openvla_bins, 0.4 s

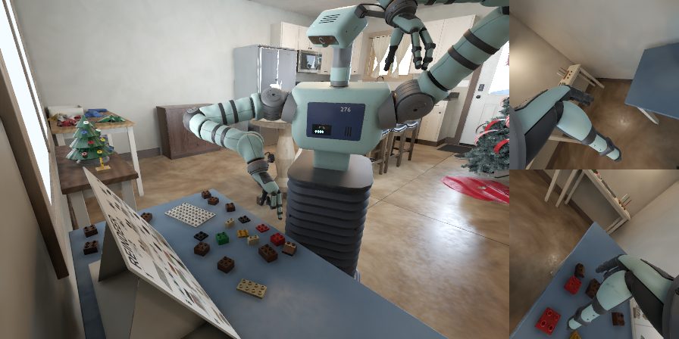R 47 119 717, 0 94 34, 50 30 -81, 61, tips 13 -11 103, 13 89 104, 5 37 62. L 337 -237 546, 0 94 35, -21 -34 92, 81, tips 13 10 103, 18 -89 104, 3 -90 105. Base. Camera 1194, 0 -94 -34

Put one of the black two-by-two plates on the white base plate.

128 128 128 128 128 128 193 128 128 128 128 128 128 128 128 128 128 128 128 128 128 128 255 128 128 128 128 128 128 128 128 128 100 54 134
